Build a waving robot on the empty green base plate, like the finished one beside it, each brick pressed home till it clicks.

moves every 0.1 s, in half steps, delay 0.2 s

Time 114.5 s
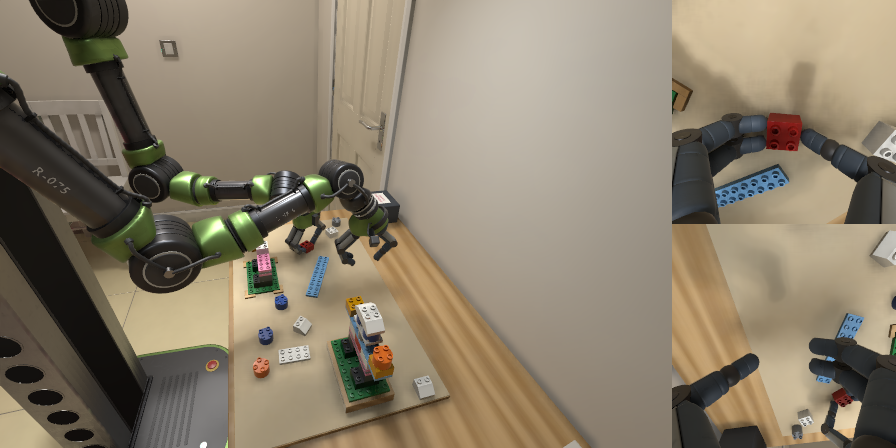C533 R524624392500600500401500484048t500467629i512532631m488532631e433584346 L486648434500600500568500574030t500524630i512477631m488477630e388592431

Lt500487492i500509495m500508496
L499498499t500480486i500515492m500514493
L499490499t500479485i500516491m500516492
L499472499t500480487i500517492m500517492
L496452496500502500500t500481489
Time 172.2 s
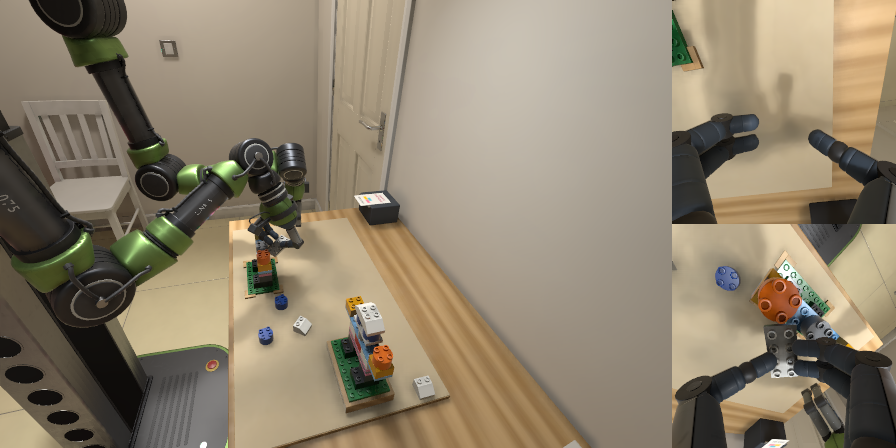C533 R468617400489598517406485531015t500484629i512516631m488516630e406592335 L476634451500600500498500600048t500533629i512468630m488468631e391592433

R457502507485422487500
R474516502
R489518500
R496512498t500503498
R497504500500498500500
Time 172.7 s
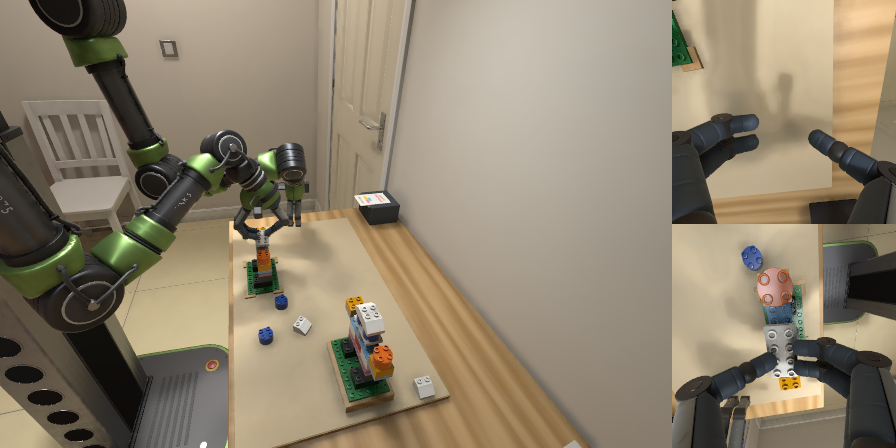C533 R459617402494600499403494475015t500484629i512516631m488516630e402593331 L476634451500600500498500600048t500533629i512468630m488468631e391592433

hold
hold
R497500497502498496500
R497500497504498493500
R499504496506498492500
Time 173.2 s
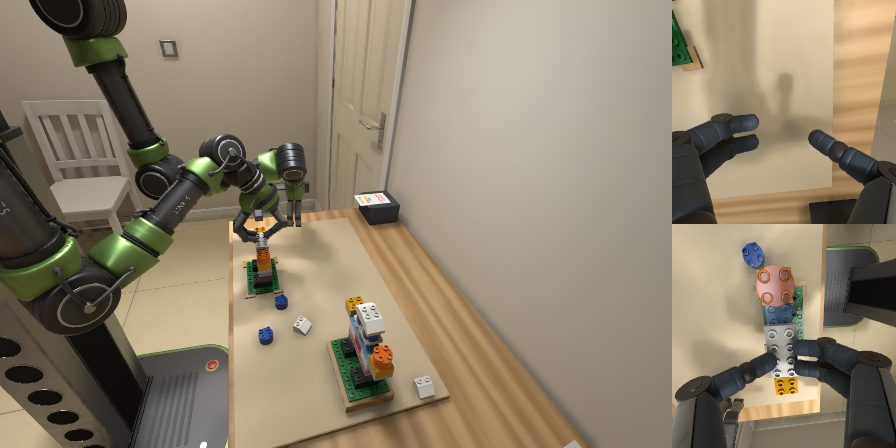C533 R459618403494600499404494473015t500485629i512516631m488516631e402593331 L476634451500600500498500600048t500533629i512468630m488468631e391592433

R497506497
R499508499
R499510499
R499516499500500503500
R499520499498500507500
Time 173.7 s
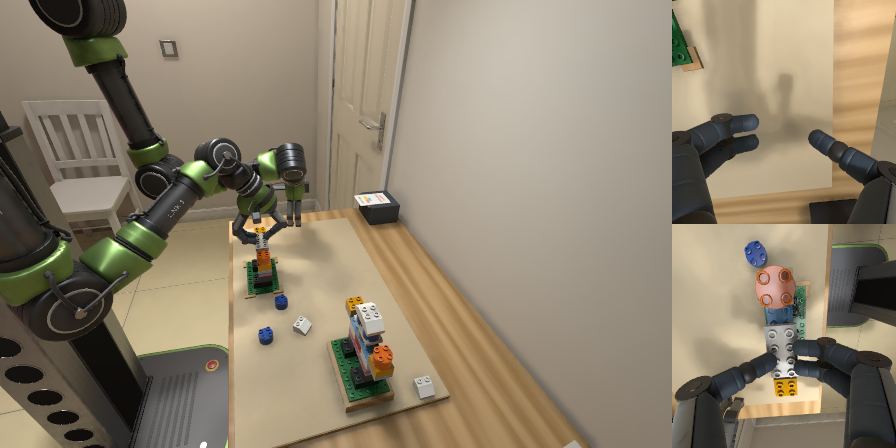C533 R459618402498600501404499472015t500485629i512517631m488516631e400593328 L476634451500600500498500600048t500533629i512468630m488468631e391592433

R499522499497500511500
R499524499494498514500
R499522499495498513500
R497516500
R496508498499500501500
